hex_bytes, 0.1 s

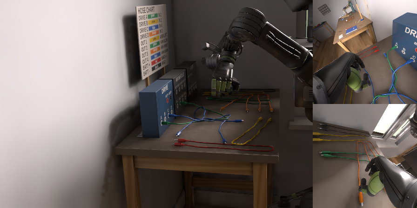R 303 452 1747, -10 98 16, 87 0 50, 13, tips 17 27 106, 17 67 108, 6 43 74, -10 40 66, -22 39 60. L 202 366 1446, -22 97 8, 30 -1 95, 9, tips 18 -30 107, 18 -64 108, 7 -43 74, -10 -40 66, -21 -39 59. Base. Camera 504, -2 26 97, 100 7 0

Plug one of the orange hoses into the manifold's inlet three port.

8087F27FC8477F46B6DD0800800800800800800800800800800800800800800800800800800800800800E7D800800800800800800800800800800800800800800800800800800
